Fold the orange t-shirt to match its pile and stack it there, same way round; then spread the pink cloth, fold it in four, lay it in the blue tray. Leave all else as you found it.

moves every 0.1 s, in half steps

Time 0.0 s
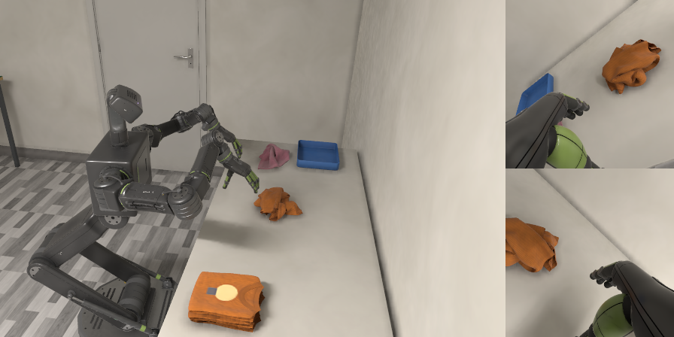C528 R499710606499600500600501499096t515488623i521606624m504606625r487607622l472604602e457683534 L481719690499600500400499501096t515512623i521394624m504394625r487393622l472396602e423705749

R499498498t500501500i500499500m500499500r500499500l500499500 L499498498
R503502503t500504501i500498501r500498500l500499501
R514508510500502500500t500513503i500492502m500494500r500496500l500497502
R523512515500504500500t500502501i500497501m500496500
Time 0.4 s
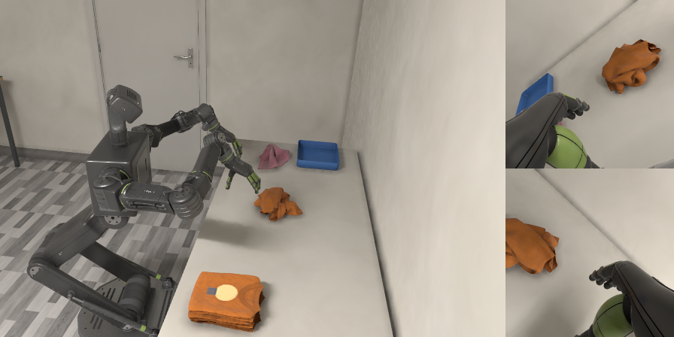C528 R502712607499600500600501497091t515496625i521600626m504603625r488603622l472602603e458683535 L481719690499600500400499501096t515512623i521394624m504394625r487393622l472396602e423705749

R528514518501506498500t500501500i500498500m500499500r500499500l500501500
R530516521501506498500t500501500i500499500m500499500r500496500l500497501
R532518521500506500500t500514502i500494501m500497500r500494500l500495502
R533518523500506500500t500503500i500496500m500495500r500495500l500496502
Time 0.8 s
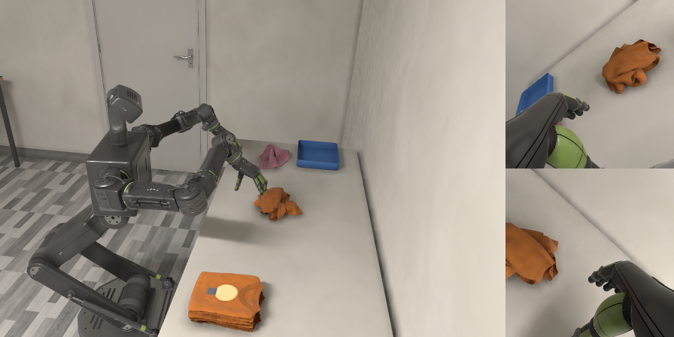C528 R508715612499600500600501493086t515498626i521598626m504601625r488599622l472597606e461685541 L481719690499600500400499501096t515512623i521394624m504394625r487393622l472396602e423705749

R535518524501506498500t500499498m500495500r500495500l500499501
R537520525501506498500t500495498i500499499m500495500r500495500l500499501
R537520525501506498500t500501499i500497499m500495500r500495500l500497501
R536520526500506500500t500505500i500496500m500495500r500495500l500496502
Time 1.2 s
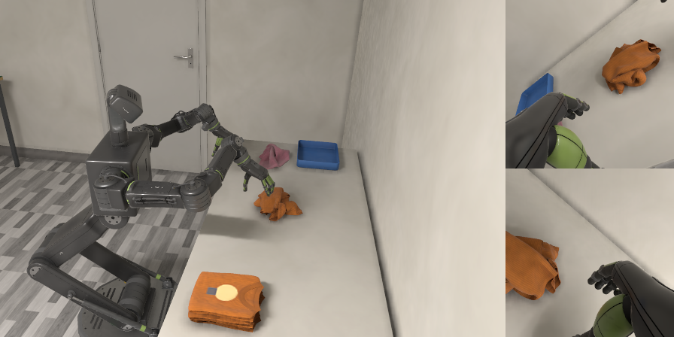C528 R517721618499600500599501488078t515500624i521593625m504594625r488592622l473591608e463686550 L481719690499600500400499501096t515512623i521394624m504394625r487393622l472396602e423705749

R538520527500506500500t500506500i500495500m500495500r500495500l500497501
R539520525501506498500t500505500i500494500m500495500r500495500l500497500
R537520525501506498500t500505500m500495500r500495500l500496500
R535518524501506498500t500504500i500495500m500495500r500495500l500495500
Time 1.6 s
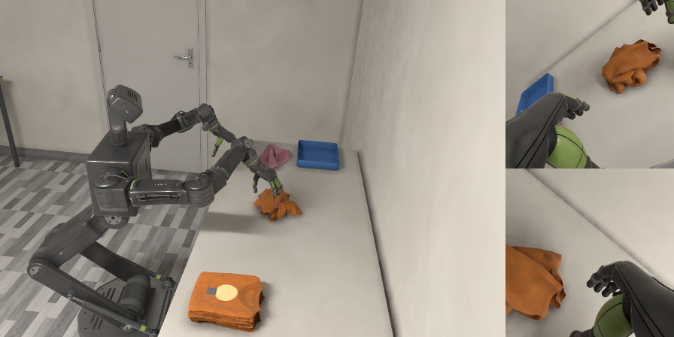C528 R526726625499600500599501484066t515506624i521587625m504587625r488586622l473586609e465688559 L481719690499600500400499501096t515512623i521394624m504394625r487393622l472396602e423705749

R534518522501506498500t500504500i500494500m500495500r500495500l500496500
R532518521501506498500t500504500m500495500r500495500l500496500
R530516521501506498500t500504500i500495500m500495500r500495500l500496500
R526512518501504498500t500504500i500495500m500495500r500496500
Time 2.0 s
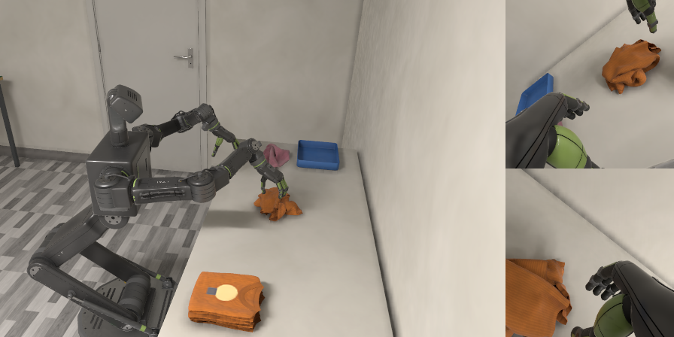C528 R533730630500600500598500480054t515511624i521580625m504581625r488580622l473581609e466690569 L481719690499600500400499501096t515512623i521394624m504394625r487393622l472396602e423705749

R523510515500504500500t500504500m500495500r500497500l500498500
R516508511t500504500
R505502504501502498500t500502500i500499500m500499500
Rt500509499i500494499m500498499
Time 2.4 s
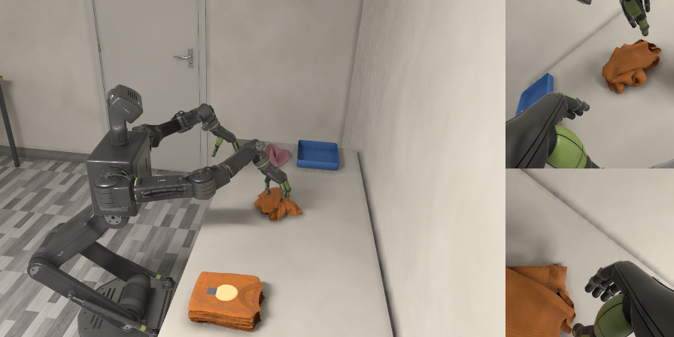C528 R537732632500600500597500478047t515515624i521577625m504577625r488577622l473580609e466690575 L481719690499600500400499501096t515512623i521394624m504394625r487393622l472396602e423705749

Rt500501500i500499500m500499500
Rt500507499i500497500m500498500
R498498499t500498500i500503500m500501500
Ri500502500m500501500
R498504499
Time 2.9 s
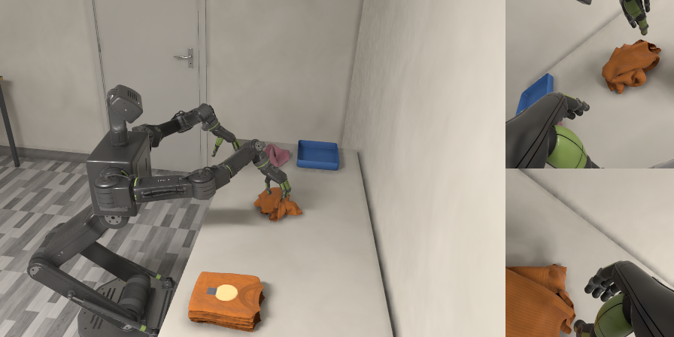C528 R537732632500600500597500478041t515519624i521575625m504576625r488577622l473580609e466690575 L481719690499600500400499501096t515512623i521394624m504394625r487393622l472396602e423705749

R498508499
R498510501
R498508499
R498508499
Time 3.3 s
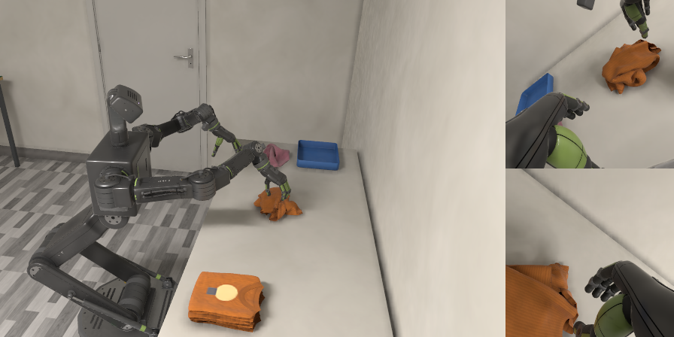C528 R537734632500600500597500478044t515517624i521576625m504577625r488577622l473580609e466692575 L481719690499600500400499501096t515512623i521394624m504394625r487393622l472396602e423705749

R498508499r500499500l500499500
R498510499m500499500
R498508499
R498508499
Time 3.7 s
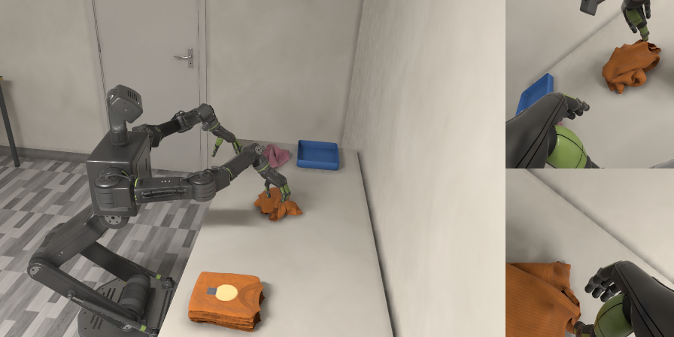C528 R537737632500600500597500478044t515517624i521576625m504576625r488577622l473579609e466693576 L481719690499600500400499501096t515512623i521394624m504394625r487393622l472396602e423705749

R498508499t500501500
R498508499
R498510501
R498510501
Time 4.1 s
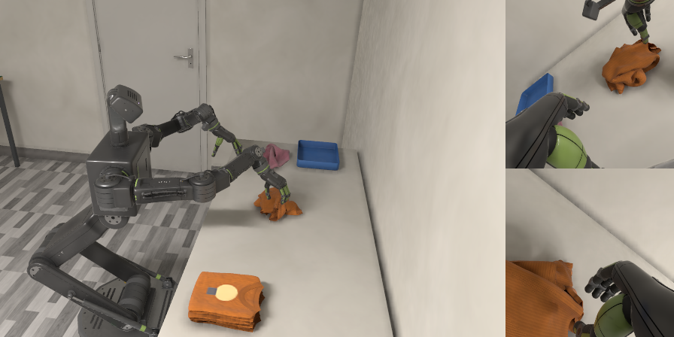C528 R537739633500600500597500478043t515518624i521576625m504576625r488577622l473579609e466694576 L481719690499600500400499501096t515512623i521394624m504394625r487393622l472396602e423705749

R498508499
R498508499i500499500
R498510499
R498508499
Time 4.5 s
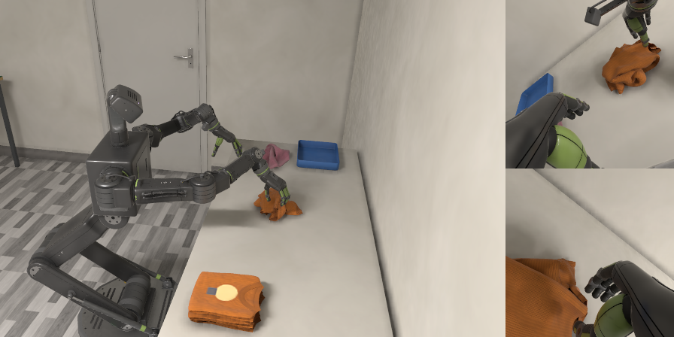C528 R537741633500600500597500478043t515518624i521576625m504576625r488577622l473579609e466695576 L481719690499600500400499501096t515512623i521394624m504394625r487393622l472396602e423705749

R498508499
R498508499
R498508499
R498508499
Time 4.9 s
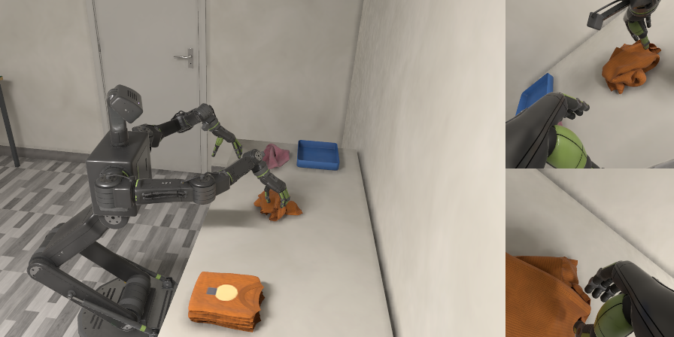C528 R537744634500600500597500478043t515518624i521576625m504576625r488577622l473579609e466697577 L481719690499600500400499501096t515512623i521394624m504394625r487393622l472396602e423705749

R498510499
R498510499i500501500r500498500l500498500
R498508501t500504500i500498500m500499500r500494500l500494500
R499508502t500501500i500499500r500499500l500499500
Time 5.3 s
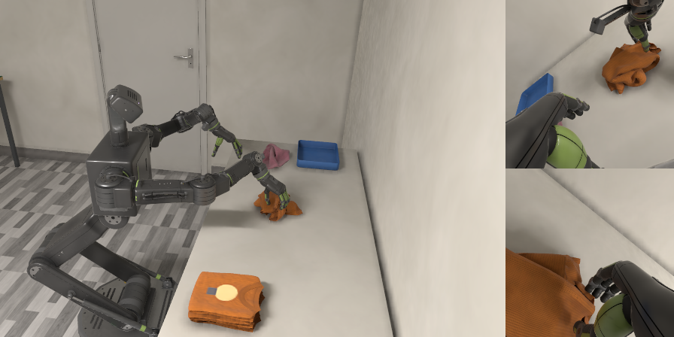C528 R537746634500600500597500478042t515519624i521576625m504576625r488574622l473576609e466698577 L481719690499600500400499501096t515512623i521394624m504394625r487393622l472396602e423705749

R500508500r500502500l500502500
R498508499i500501500l500503500
R498508499t500499500
R498510501
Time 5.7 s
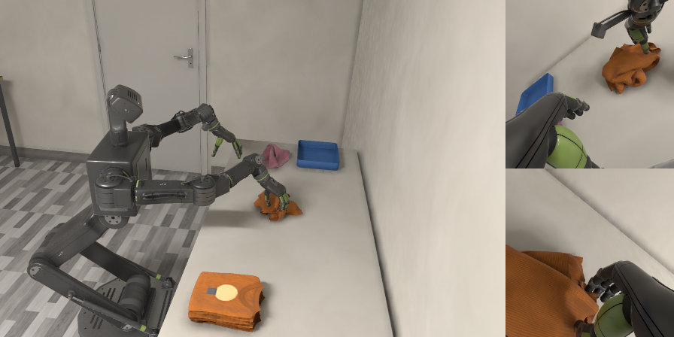C528 R537749634500600500597500478041t515519624i521575625m504575625r488576622l473578609e466699578 L481719690499600500400499501096t515512623i521394624m504394625r487393622l472396602e423705749

R498508499
hold
hold
hold
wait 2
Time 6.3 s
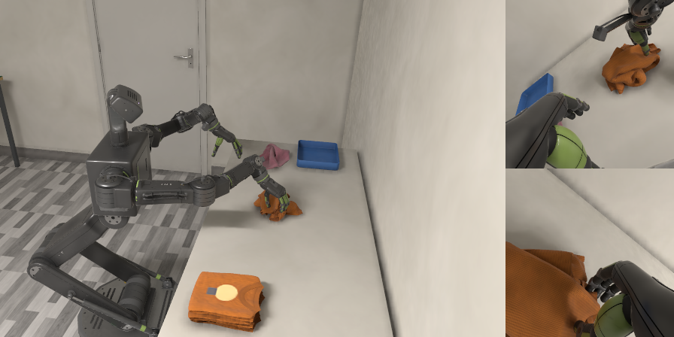C528 R537750635500600500597500478041t515519624i521575625m504575625r488576622l473578609e466700578 L481719690499600500400499501096t515512623i521394624m504394625r487393622l472396602e423705749

R497494497
R495494496
hold
R498498499500498500500
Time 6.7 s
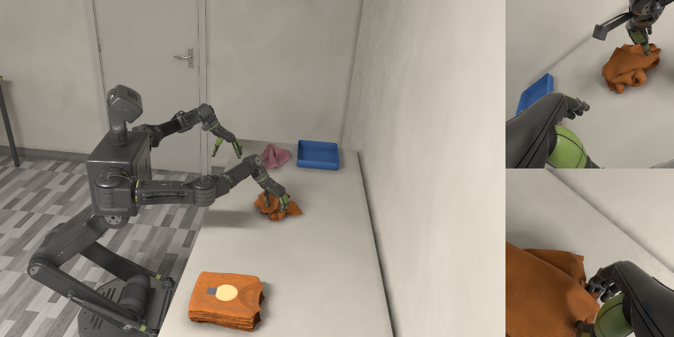C528 R536750634500600500597500478041t515519624i521575625m504575625r488576622l473578609e466699577 L481719690499600500400499501096t515512623i521394624m504394625r487393622l472396602e423705749

hold
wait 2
Rt500504500i500496500m500496500r500495500l500495500
hold
Rt500504500i500496500m500496500r500495500l500495500
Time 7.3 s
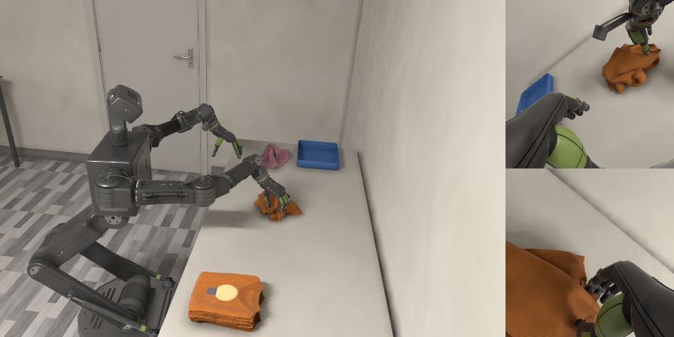C528 R537750635500600500598500478036t515521624i521572625m504572625r488572622l473574609e466699577 L481719690499600500400499501096t515512623i521394624m504394625r487393622l472396602e423705749

Rt500503500i500496500m500496500r500495500l500495500
Rt500503500i500496500m500496500r500495500l500495500
Rt500503500i500496500m500496500r500495500l500495500
Rt500503500i500496500m500496500r500495500l500495500
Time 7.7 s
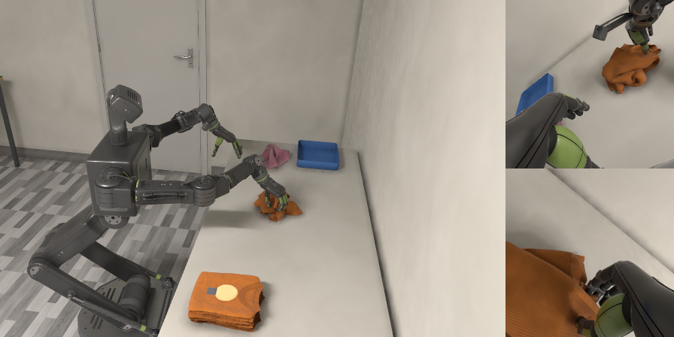C528 R537750635500600500598500478028t515525624i521568625m504567625r488566622l472568609e466699577 L481719690499600500400499501096t515512623i521394624m504394625r487393622l472396602e423705749

Rt500504500i500496500m500496500r500495500l500495500
Ri500496500m500496500r500495500l500495500
Rt500498500i500496500m500496500r500495500l500495500
Ri500496500m500496500r500495500l500495500
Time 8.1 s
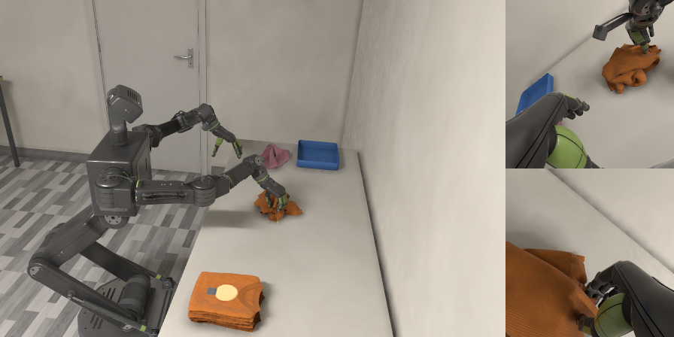C528 R537750635500600500598500478020t515528624i521563625m504562625r488560622l472562609e466699577 L481719690499600500400499501096t515512623i521394624m504394625r487393622l472396602e423705749

Ri500496500m500496500r500495500l500495500
Ri500496500m500495500r500495500l500495500
Ri500496500m500495500r500495500l500495500
Ri500495500m500495500r500494500l500495500
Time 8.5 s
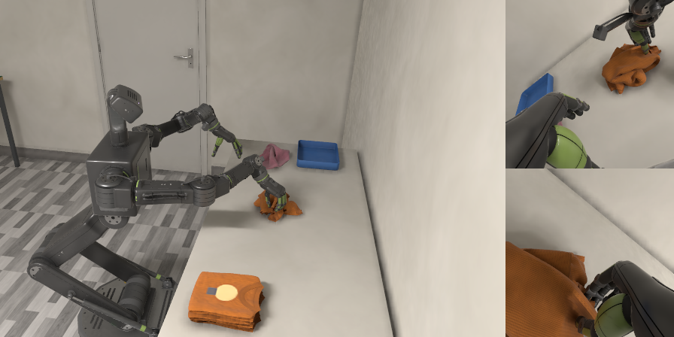C528 R537750635500600500598500478017t515525624i521558625m504556625r488554622l472555609e466699577 L481719690499600500400499501096t515512623i521394624m504394625r487393622l472396602e423705749

Ri500495500m500495500r500494500l501495500
Ri500495500m500495500r500495500l501495500
Ri500495500m500495500
Ri500495499m500495500
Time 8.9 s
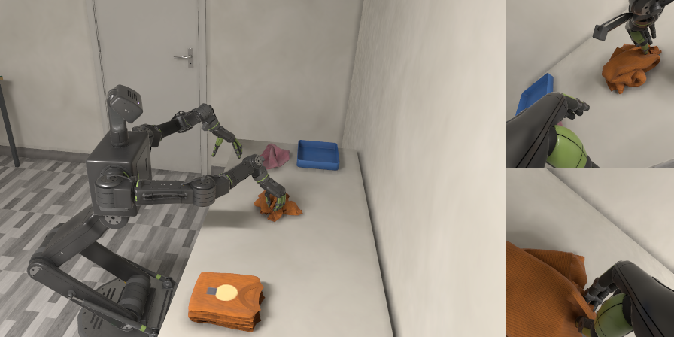C528 R537750635500600500598500478012t515525624i521553626m504550625r488548622l473549609e466699577 L481719690499600500400499501096t515512623i521394624m504394625r487393622l472396602e423705749

Ri500494499
Rt500511499m500499499
Rt502526493i499490496m500496497
Rt504536486i498484492m501492495
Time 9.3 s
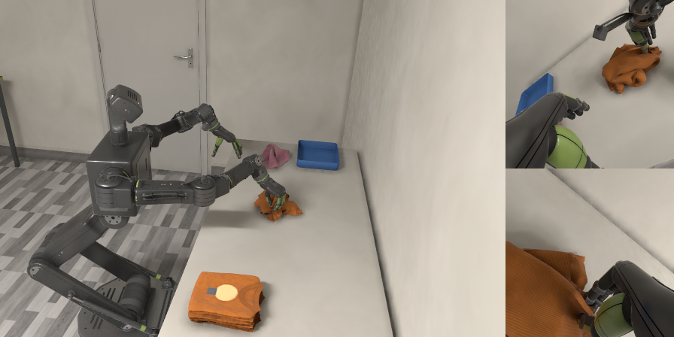C528 R537750635500600500598500478002t515531624i521548625m504548625r488547622l473549609e466699577 L481719690499600500400499501096t515512623i521394624m504394625r487393622l472396602e423705749

Rt505535484i498482491m501490495
hold
Rt504535484i498481490m498489494
Rm498488494
